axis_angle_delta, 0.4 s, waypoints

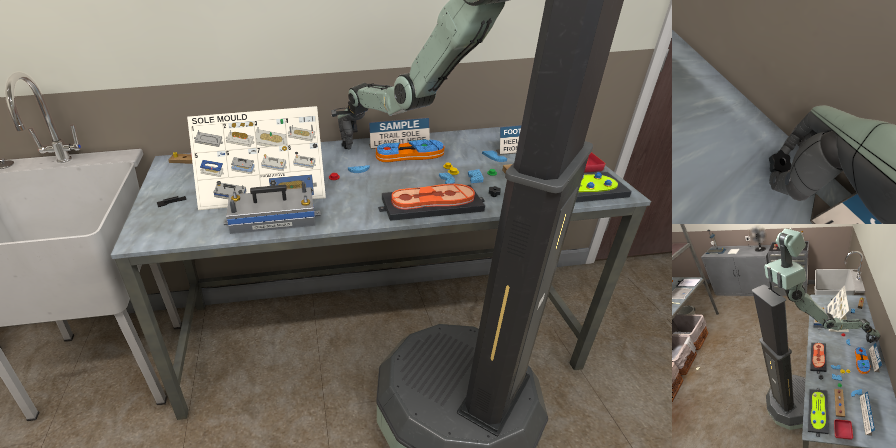R 711 -306 25, 0 0 -100, 81 -59 0, 16, tips 20 31 148, 21 80 150, 8 52 81, -13 49 72. Base. Camera -354 1068 825, 53 -63 -57, -79 -62 -4

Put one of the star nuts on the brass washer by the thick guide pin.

position: 0.0 1.3 4.0; rotation: -0.33 -0.07 0.94 1.6; gripper: 0.2; thumb: 0.1 1.3 -0.3; index: 0.2 -1.2 -0.3; middle: 0.0 0.1 -0.4; ring: 0.0 0.2 -0.4
base: 0.0 0.0 0.0
